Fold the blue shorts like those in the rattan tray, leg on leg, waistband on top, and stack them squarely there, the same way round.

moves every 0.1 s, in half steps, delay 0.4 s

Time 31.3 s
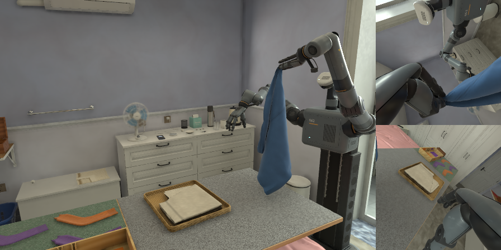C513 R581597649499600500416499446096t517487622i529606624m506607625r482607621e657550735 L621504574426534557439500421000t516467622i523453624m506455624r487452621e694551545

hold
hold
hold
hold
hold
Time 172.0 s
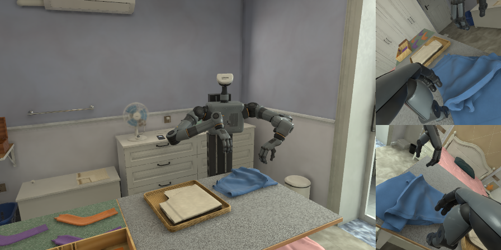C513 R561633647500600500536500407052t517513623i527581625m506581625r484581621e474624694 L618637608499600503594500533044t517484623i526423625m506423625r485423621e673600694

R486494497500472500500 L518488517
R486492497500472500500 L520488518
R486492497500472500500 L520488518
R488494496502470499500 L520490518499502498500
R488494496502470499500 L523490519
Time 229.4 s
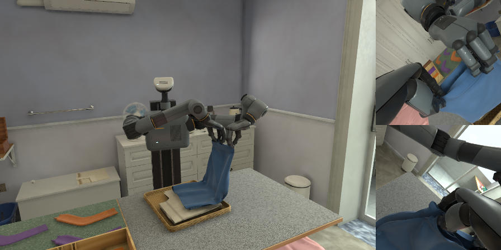C513 R535596571505599491590499543000t515552621i525566625m506569624r486564621e429577573 L551592545480597488593523527000t517467623i523453624m506455623r487453621e585585635

R442454480 L442456478497498508500
R442454480501498502500 L442456478496500506500
R443454478 L442454478498500505500
R443454478 L442454478499500507500e471474466
R442452478e468478506 L442454478497500508500
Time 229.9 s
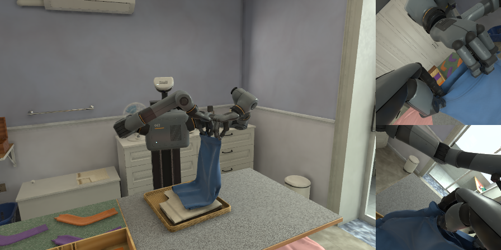C513 R519585565506599491590499544000t515552621i525566625m506569624r486564621e417575572 L535580539474596486592529527000t517467623i523453624m506455623r487453621e580583626

R442452478 L443454478496500506500
R443452478 L443452478496500506500
R445452477 L445452477497500508500
R448450478 L447452476497500508500
R450450477 L450452477498500505500
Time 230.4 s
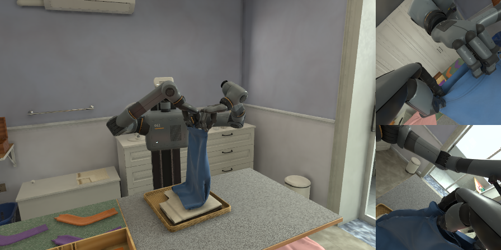C513 R504572559505599491589499545000t515552621i525566625m506569624r486564621e409571573 L519568533468593484590535527000t517467623i523453624m506455623r487453621e572577617

R456452481 L455452479498500505500
R461456484 L463456483498500505500
R473466487 L471466488497500503500
R484476492 L482478492
R492488497 L492488497
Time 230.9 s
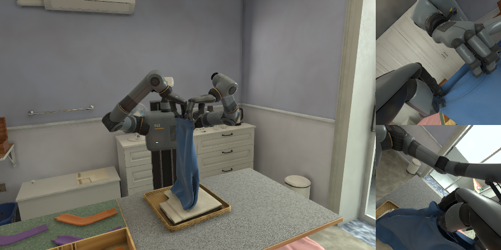C513 R489560553505600492589499545000t515552621i525566625m506569624r486564621e404566574 L504555526463591483588541525000t517467623i523453624m506455623r487453621e561571609

R498496501
hold
hold
hold
hold
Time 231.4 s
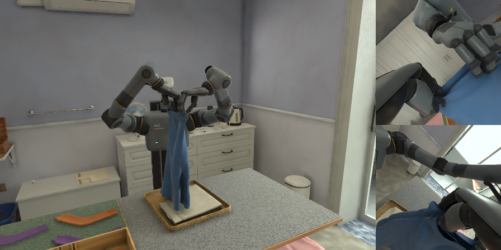C513 R482552550505600492589499545000t515552621i525566625m506569624r486564621e404562576 L497547523461590482587543525000t517467623i523453624m506455623r487453621e553565606

hold
hold
hold
hold
hold
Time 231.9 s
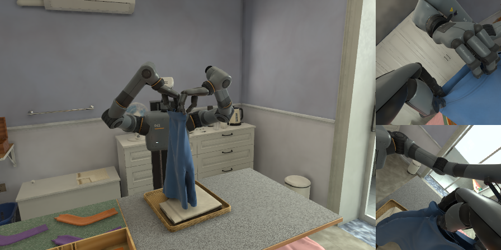C513 R482552550505600491590500545000t515552621i525566625m506569624r486564621e404562576 L497547523460590481587543525000t517467623i523453624m506455623r487453621e553565606

hold
hold
hold
hold
hold
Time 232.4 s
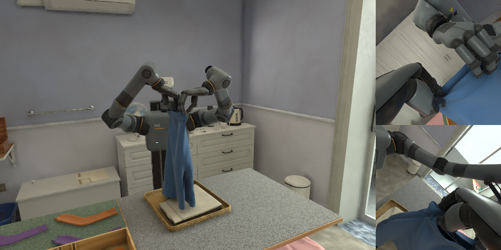C513 R482552550505600491590500545000t515552621i525566625m506569624r486564621e404562576 L497547523460590481587543525000t517467623i523453624m506455623r487453621e553565606

hold
hold
hold
hold
hold
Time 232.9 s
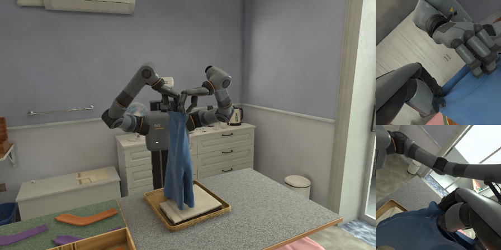C513 R482552550505600491590500545000t515552621i525566625m506569624r486564621e404562576 L497547523460590481587543525000t517467623i523453624m506455623r487453621e553565606

hold
hold
hold
hold
hold
